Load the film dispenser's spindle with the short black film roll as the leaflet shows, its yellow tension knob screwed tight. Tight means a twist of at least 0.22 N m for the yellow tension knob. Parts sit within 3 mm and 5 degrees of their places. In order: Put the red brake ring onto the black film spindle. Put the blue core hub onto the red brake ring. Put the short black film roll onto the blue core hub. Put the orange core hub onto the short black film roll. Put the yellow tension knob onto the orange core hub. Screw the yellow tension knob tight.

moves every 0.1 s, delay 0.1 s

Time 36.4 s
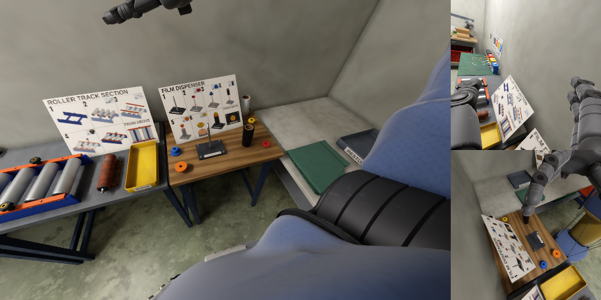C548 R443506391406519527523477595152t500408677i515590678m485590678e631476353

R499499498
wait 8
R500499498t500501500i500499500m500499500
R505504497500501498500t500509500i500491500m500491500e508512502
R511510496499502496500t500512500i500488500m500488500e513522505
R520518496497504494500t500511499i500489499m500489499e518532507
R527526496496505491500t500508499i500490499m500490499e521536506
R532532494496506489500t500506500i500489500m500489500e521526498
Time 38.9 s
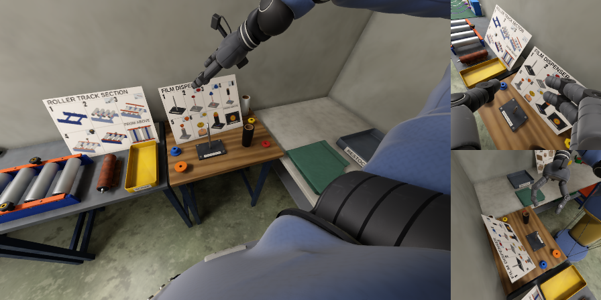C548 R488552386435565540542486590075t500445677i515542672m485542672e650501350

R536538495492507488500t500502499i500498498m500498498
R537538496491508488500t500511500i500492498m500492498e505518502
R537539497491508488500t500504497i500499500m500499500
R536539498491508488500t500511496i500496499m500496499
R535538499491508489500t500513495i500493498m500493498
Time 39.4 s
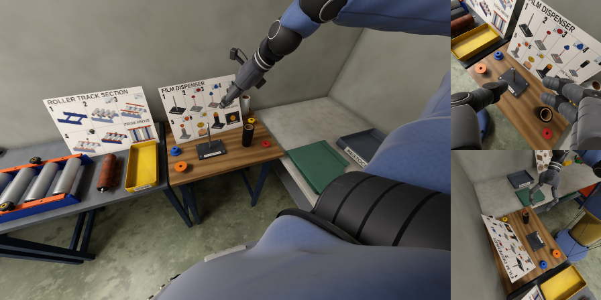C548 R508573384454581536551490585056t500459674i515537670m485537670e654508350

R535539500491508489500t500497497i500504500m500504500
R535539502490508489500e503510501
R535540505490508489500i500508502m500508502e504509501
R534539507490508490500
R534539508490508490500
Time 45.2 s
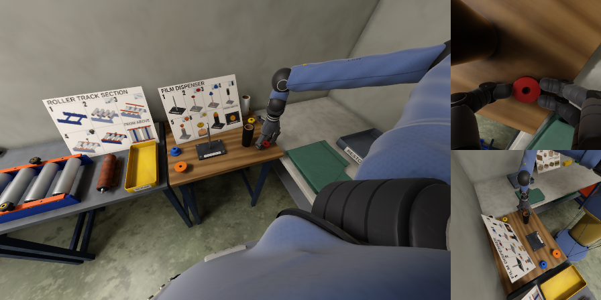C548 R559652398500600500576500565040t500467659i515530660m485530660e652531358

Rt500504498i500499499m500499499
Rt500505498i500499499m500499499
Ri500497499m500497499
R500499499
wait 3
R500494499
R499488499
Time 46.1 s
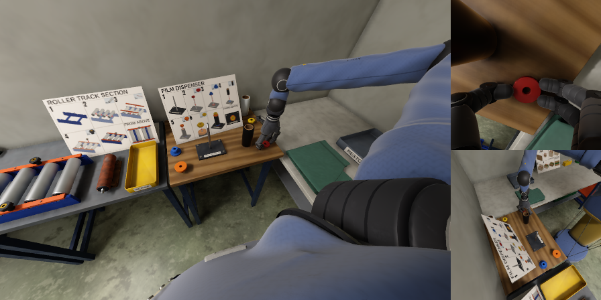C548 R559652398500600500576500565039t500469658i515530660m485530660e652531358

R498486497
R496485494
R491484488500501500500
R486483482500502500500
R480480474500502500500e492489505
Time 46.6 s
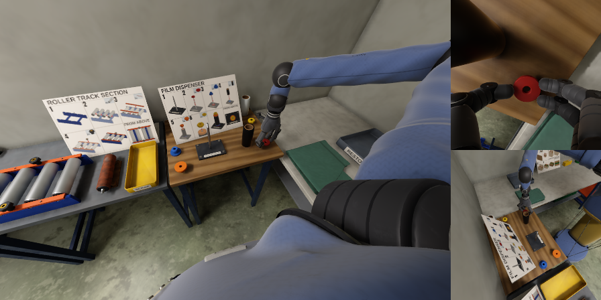C548 R557645396500600501576500565038t500469658i515530660m485530660e653530357

R474477467500503500500e488484508
R470474464500503500500
R469474464499503500500
R467473468499504500500
R464472474499504500500e472474517
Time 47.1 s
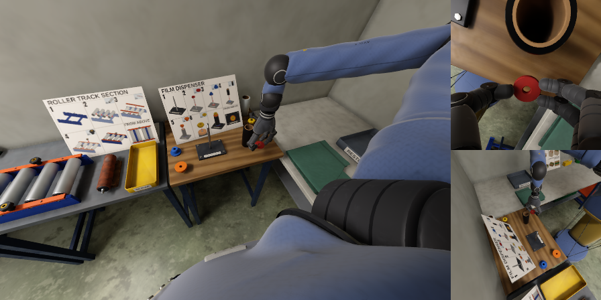C548 R544634380500600501579499561038t500469658i515530660m485530660e646522363

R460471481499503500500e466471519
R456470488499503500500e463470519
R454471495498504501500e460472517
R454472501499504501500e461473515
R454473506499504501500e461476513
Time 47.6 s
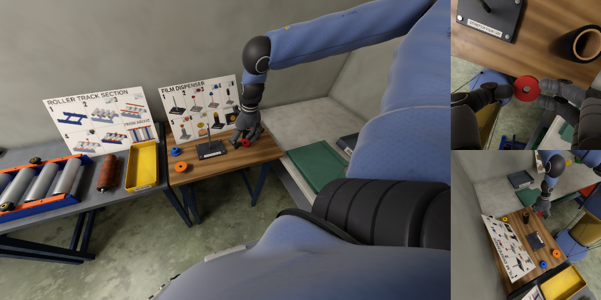C548 R522619372500600501584499555038t500469658i515529660m485530660e625505373

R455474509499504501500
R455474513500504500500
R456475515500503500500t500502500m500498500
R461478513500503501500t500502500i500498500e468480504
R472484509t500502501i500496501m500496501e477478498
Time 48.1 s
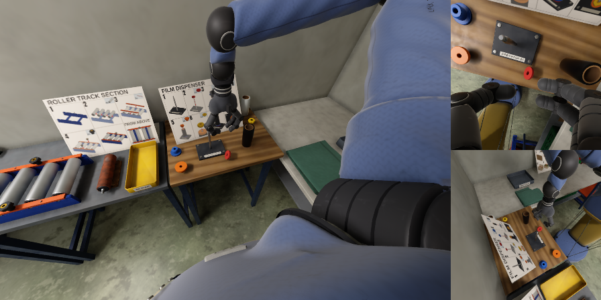C548 R499605378501600500587499549033t500472657i515527659m485527659e602492380

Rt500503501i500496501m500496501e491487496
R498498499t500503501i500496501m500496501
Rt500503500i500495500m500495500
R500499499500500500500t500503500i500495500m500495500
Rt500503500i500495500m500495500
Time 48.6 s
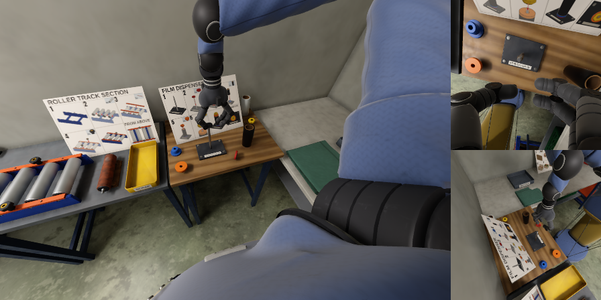C548 R492602381500600500588500547023t500476658i515522660m485522660e596485379

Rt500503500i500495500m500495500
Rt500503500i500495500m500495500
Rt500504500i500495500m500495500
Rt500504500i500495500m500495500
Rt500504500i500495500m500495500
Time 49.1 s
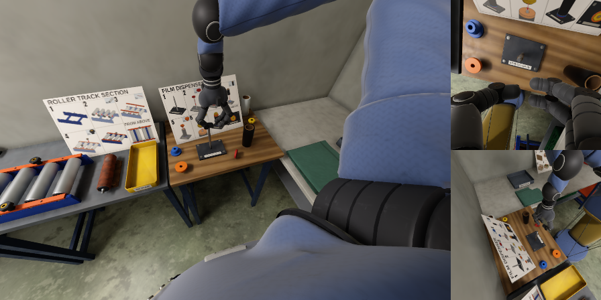C548 R492602380500600500588500547011t500481659i515514660m485514660e596485379

Rt500504500i500495500m500495500
Rt500504500i500495500m500495500
R501500497500501500500t500494500i500510500m500510500
R506505493500503500500t500485500i500520500m500520500
R513512490500506500500t500479500i500520499m500520499
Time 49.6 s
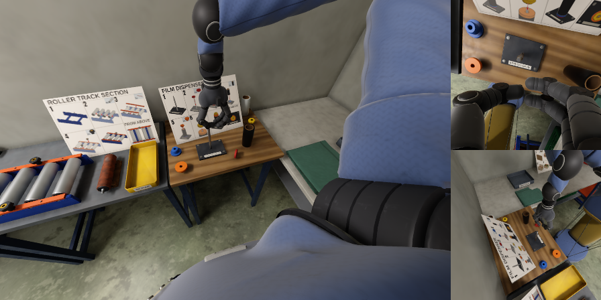C548 R492602380500600500588500547003t500485659i515510660m485510660e596485379

R520519487500510500500i500517500m500517500
R526525485500513500500m500510500
R529530486500515500500e526522499
R530533491500517500500
R530535497500517499500
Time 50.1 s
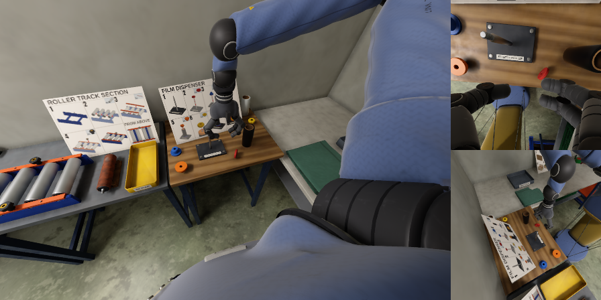C548 R503614374500600500596501529047t500464659i515534660m485534660e605493379

R528535503500515499500
R523532508501513500500
R517525509501511500500e518521498
R512517508501507500500e511514498
R506509506501504500500e508509498
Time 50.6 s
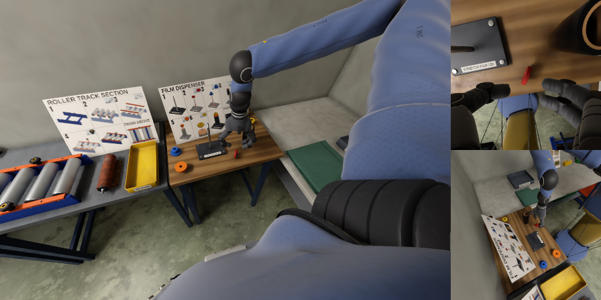C548 R517632377500600500600500502048t500464659i515534660m485535660e617507379

R502503502
hold
hold
R500507499
R500515499
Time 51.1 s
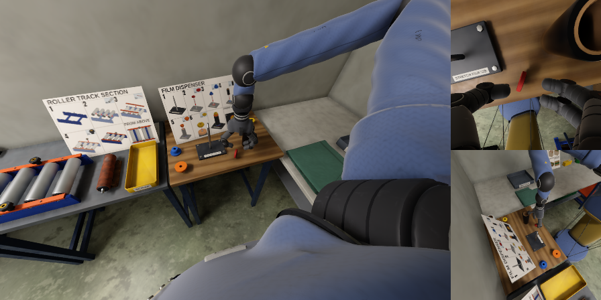C548 R519634379500600500600500499048t500464659i515534660m485535660e618509379

R501519500
R501518500
R503513498500501500500
R505506497
R507501496e510502495
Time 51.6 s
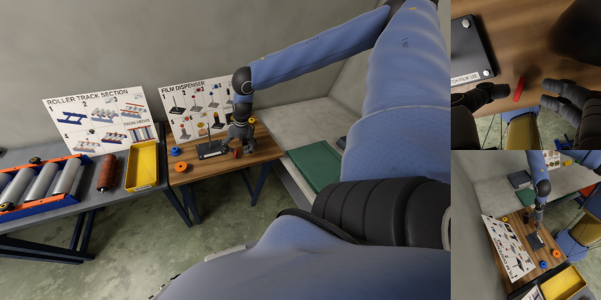C548 R520644379500600500600500498048t500464659i515534660m485535660e617514381

R508500496
R508499496
R508499496
hold
hold
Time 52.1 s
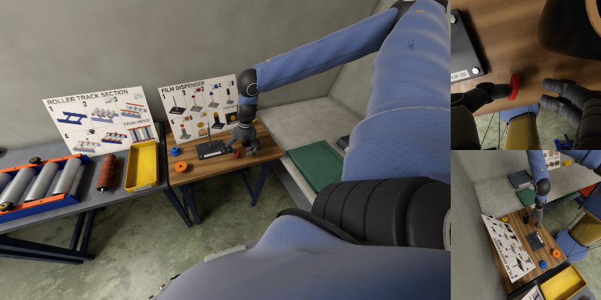C548 R524644378500600500600500498048t500464659i515534660m485535660e622515379

R499498499
hold
hold
hold
R498499498500497500500
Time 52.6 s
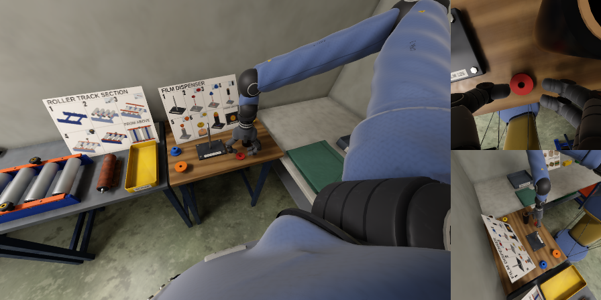C548 R524644377500600500600500498048t500464659i515534660m485535660e622515378

R497499498500493500500
R496500498500490500500
R495502498500488500500e498508503
R495504498501490500500e499514504
R496507497501493500500e499517504
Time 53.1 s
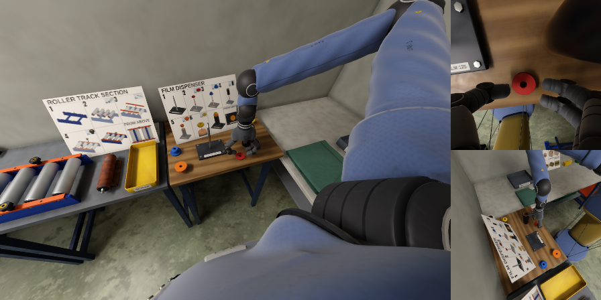C548 R523645377500600500599500512048t500464659i515534660m485535660e621516380

R498510498
R499512498500499500500
R499507498
hold
hold
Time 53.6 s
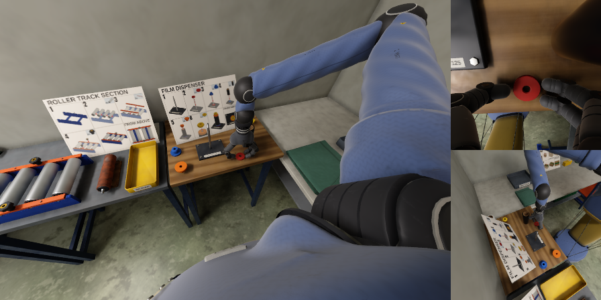C548 R522651377500600500598500518048t500464659i515534660m485535660e619522382

R500499499
hold
hold
hold
R499500499
R499502499
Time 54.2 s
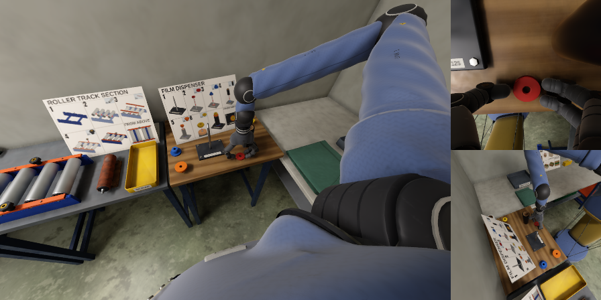C548 R522651377500600500598500518048t500464659i515534660m485535660e619522382

R500502499
R500502499
R500502498
R500498499
hold
R499499498
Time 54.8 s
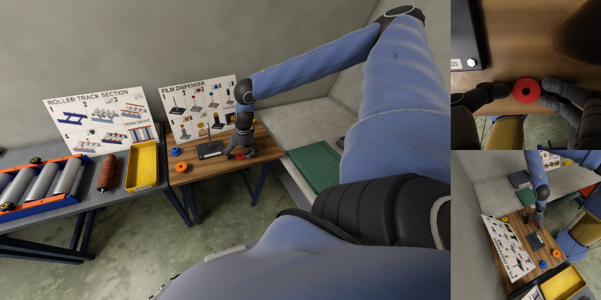C548 R522652377500600500598500518048t500464659i515534660m485535660e619522382

R499499498
hold
hold
Rt500504500i500496500m500496500
Rt500505500i500495500m500495500
Ri500495500m500495500
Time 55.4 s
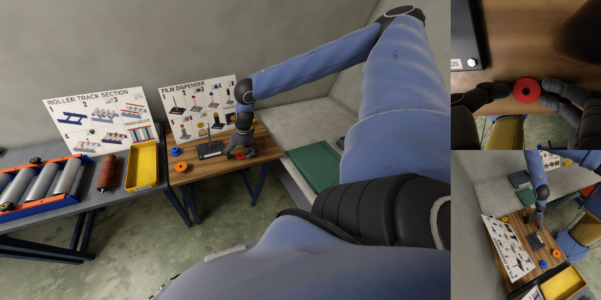C548 R522652377500600500598500518047t500465659i515534660m485534660e619522382

Rt500506500i500495500m500495500
Rt500501500i500495500m500499500
Rt500501499i500499499
Rt500503498i500498498m500497498
Rt500504498
Ri500497499
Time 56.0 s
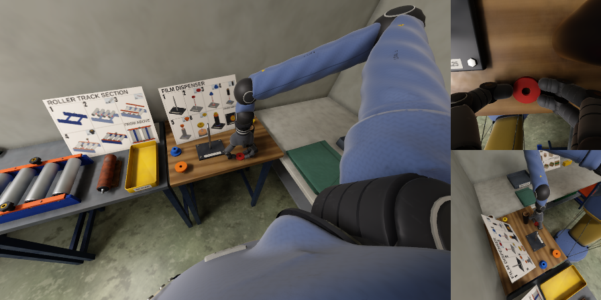C548 R522652377500600500598500518039t500468659i515529660m485530660e619523382

R499499498t500504499
hold
R500499499
hold
hold
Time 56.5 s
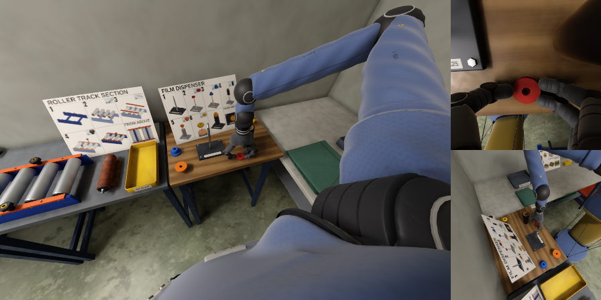C548 R522652377500600500598500518038t500469658i515529660m485530660e619523382

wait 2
R499494499
R499488498
R499485498
R499484497
R498479495500499500500
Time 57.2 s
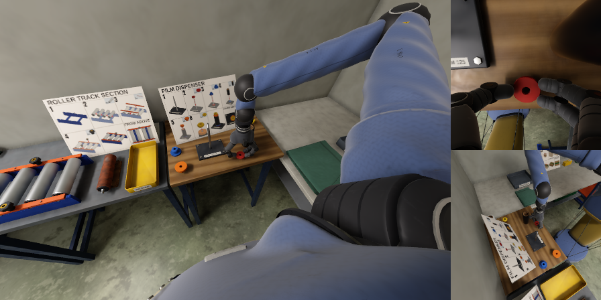C548 R522648377500600501598500518037t500470659i515529660m485529659e620521381

R496471491500497500500
R494461488500495499500e502478494
R492454485499494499500e498473493
R486450488499494499500e494473495
R479451493500494500500e488472497
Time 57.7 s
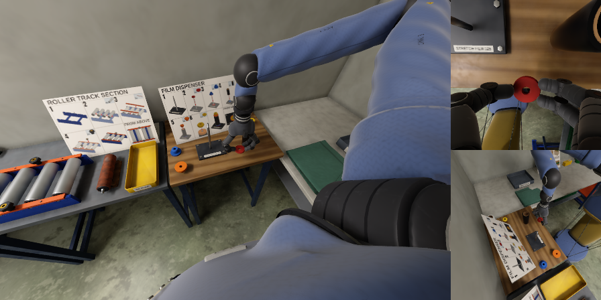C548 R519629371500600500597500525037t500470659i515529660m485529659e620511379

R471455501500493500500e479470500
R464460508499492499500e470468503
R459465513499492499500e463463502
R458469516499492500500e463464500
R461474516500493500500e468475502
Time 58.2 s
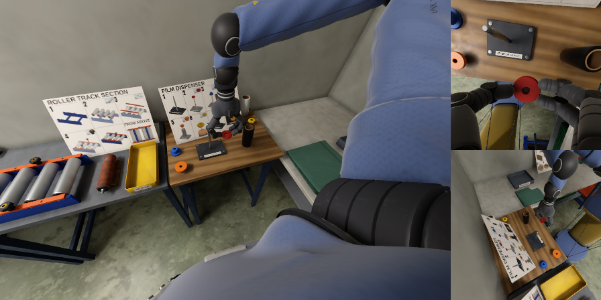C548 R501607375501600500592499538037t500470659i515529660m485529659e606493379

R467480515500495500500e473487504
R476486512500496501500e481494503
R484491508
R491494503
R497497499500499500500
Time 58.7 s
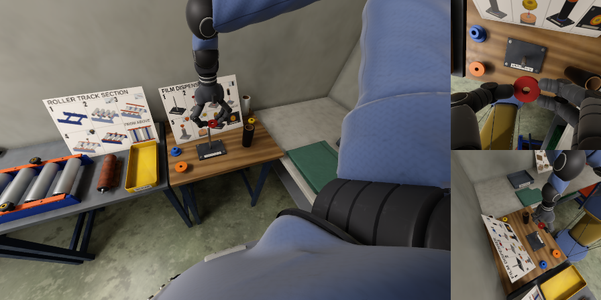C548 R488600382500600500589500545037t500470659i515529660m485529659e592484380

hold
R500499498501500500500
hold
hold
R494500506
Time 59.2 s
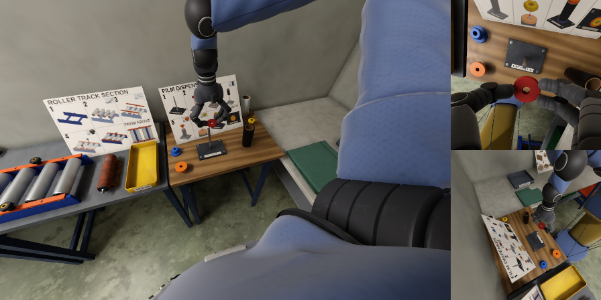C548 R488599382500600500589500546037t500470659i515529660m485529659e591483380

R488502513
R486505515
R489508512500500500500
R494509507
R498511502
